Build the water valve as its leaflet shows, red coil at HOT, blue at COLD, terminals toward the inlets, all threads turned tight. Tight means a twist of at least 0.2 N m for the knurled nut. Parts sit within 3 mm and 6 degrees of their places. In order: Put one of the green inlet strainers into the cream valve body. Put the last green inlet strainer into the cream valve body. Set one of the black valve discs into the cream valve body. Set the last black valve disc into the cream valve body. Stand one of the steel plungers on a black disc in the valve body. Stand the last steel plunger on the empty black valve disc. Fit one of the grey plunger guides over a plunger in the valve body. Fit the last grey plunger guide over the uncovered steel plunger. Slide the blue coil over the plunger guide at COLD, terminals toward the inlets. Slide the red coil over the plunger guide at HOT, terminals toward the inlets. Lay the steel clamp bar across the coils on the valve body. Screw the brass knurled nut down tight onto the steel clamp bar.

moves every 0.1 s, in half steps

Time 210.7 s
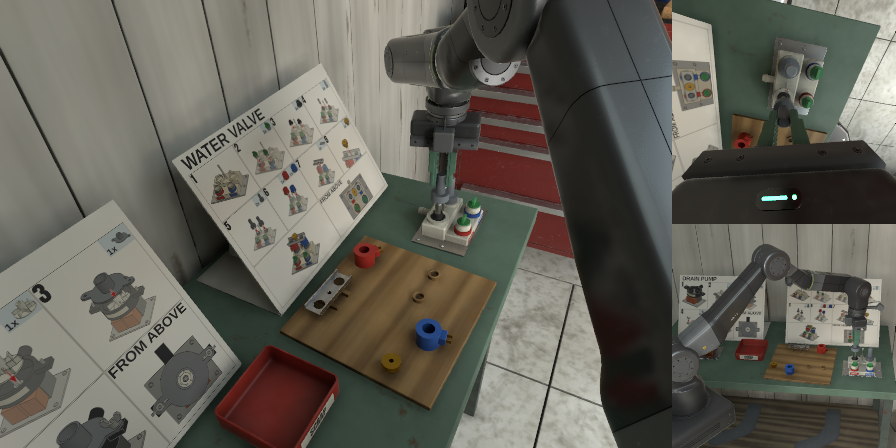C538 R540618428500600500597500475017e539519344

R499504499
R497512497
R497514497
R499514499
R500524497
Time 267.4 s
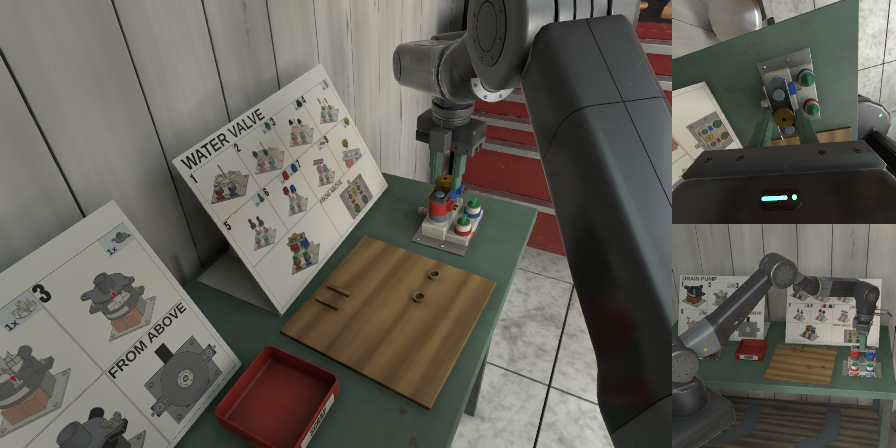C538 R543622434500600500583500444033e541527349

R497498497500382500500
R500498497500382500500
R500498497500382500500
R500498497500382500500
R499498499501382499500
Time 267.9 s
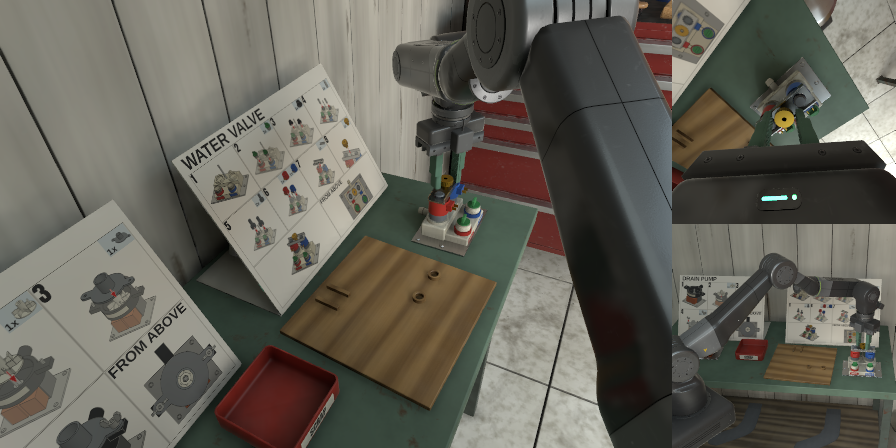C538 R543622434500600500587500550033e541527349

R499498499501382499500
R500498497500382500500
R500498497500382500500
R500498497500382500500
R500498497500382500500
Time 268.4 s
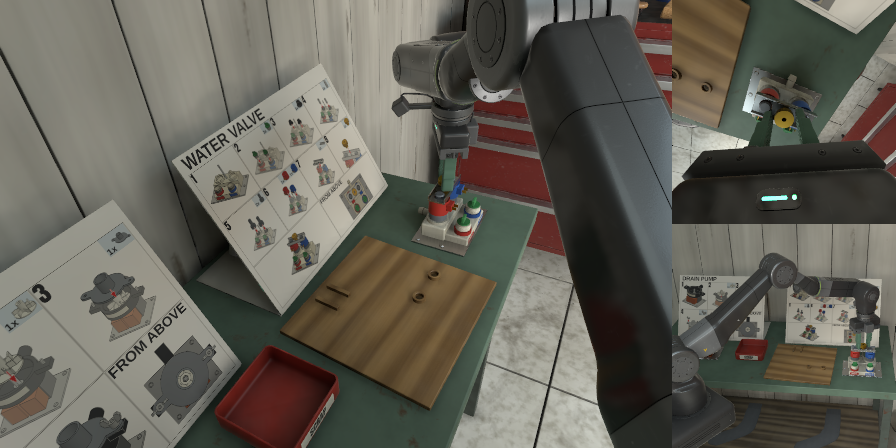C538 R543622434500600500493500600033e541527349

R500498497500382500500
R499498499501382499500
R499498499501382499500
R500496497500382500500
R500496497500392500467
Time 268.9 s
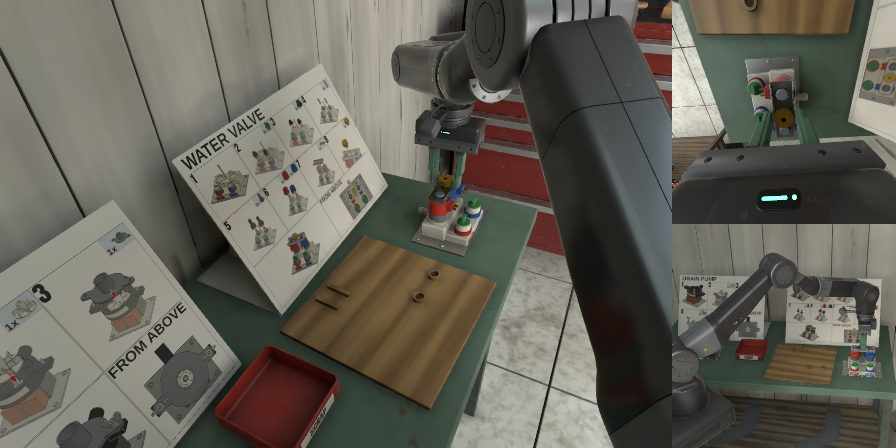C538 R543622434500600500407500537033e540527349

R500498497500432500500
hold
hold
hold
hold
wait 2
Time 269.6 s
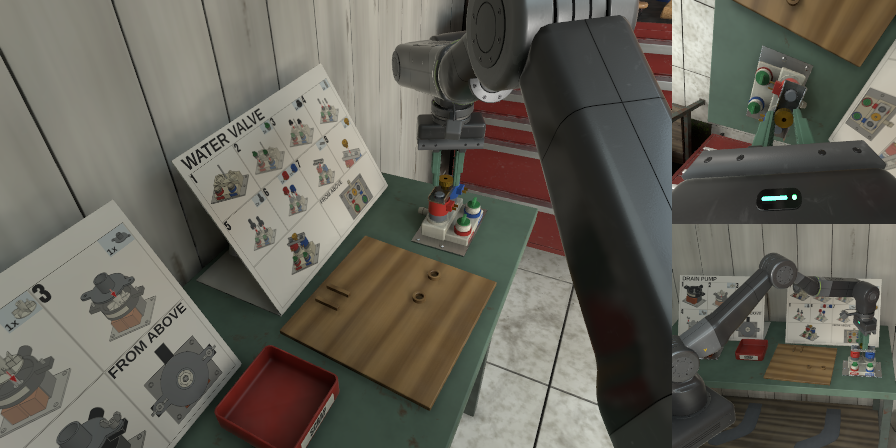C538 R543622434500600500400500508026e540527349

R499498499501548501500
R499498499501598501500
R499498499500616500500
R500498497500618500500
R500498497500618500500
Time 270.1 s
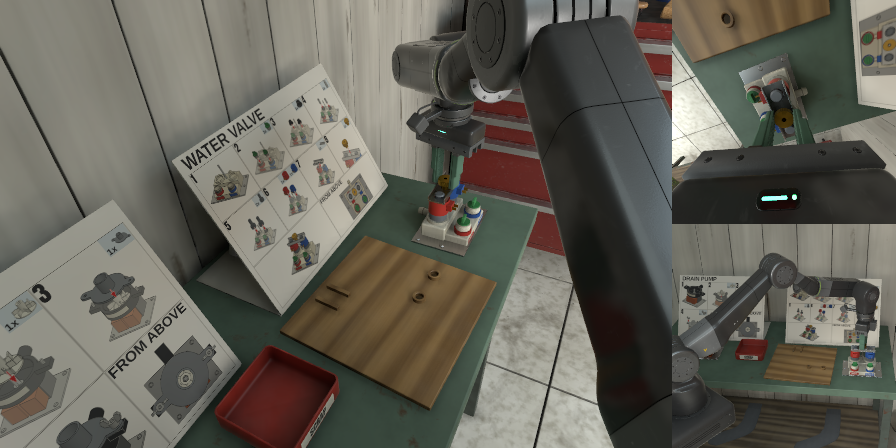C538 R543622434500600500437500578026e540527349

R500498497500618500500
R500498497501618501500
R500498497501618501500
R500498497500618500500
R500498497500618500500
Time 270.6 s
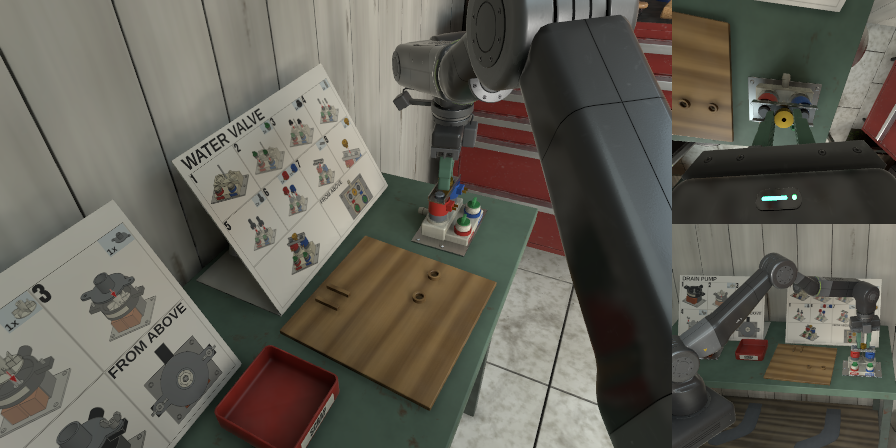C538 R543622434500600500542500591026e541527349

R500498497500618500500
R500498497500618500500
R500498497500618500500
R500498497500618500500
R498498496500618500500
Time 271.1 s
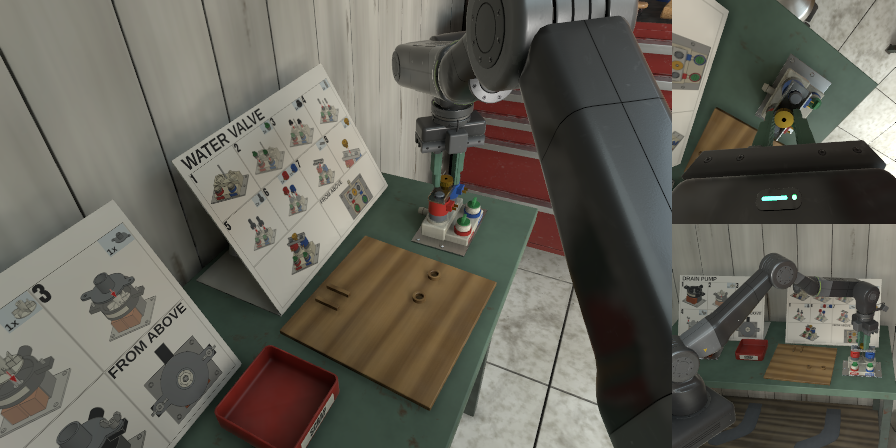C538 R543622434500600500600500502026e540527349

R498498496500618500500
R498498496501618501500
R498498496501618501500
R498498496500618500500
R498498496500618500500
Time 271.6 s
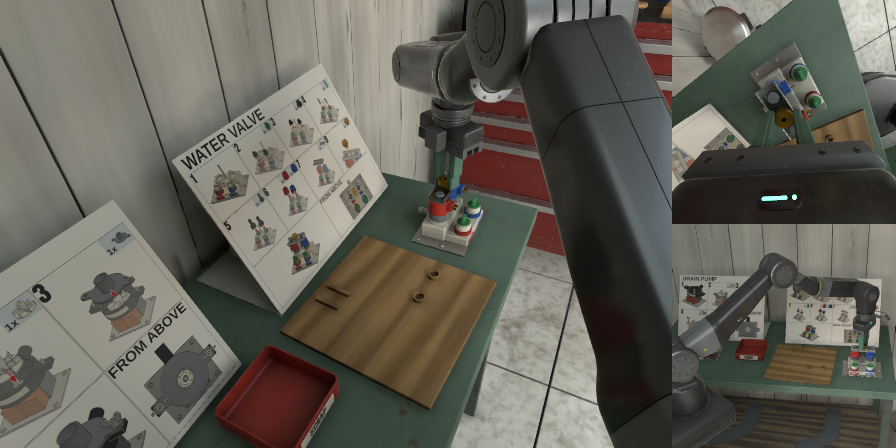C538 R543623434500600500546500411026e540527349

R498498496501618501500
R498498496501618501500
R497498497501618501500
R497498497501618501500
R499498499501618501500
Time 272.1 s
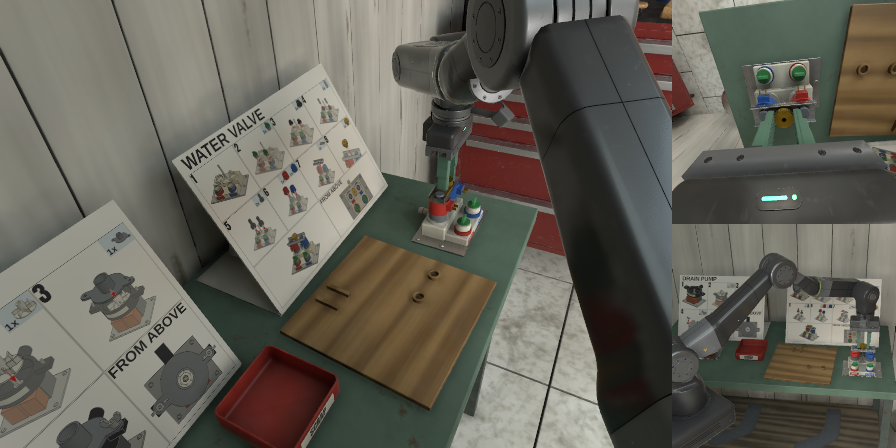C538 R543623434500600500440500420026e540527349

R499498499501608501500
R499498499500568500500
R499498499500524500500
hold
hold
R499498499501500501510
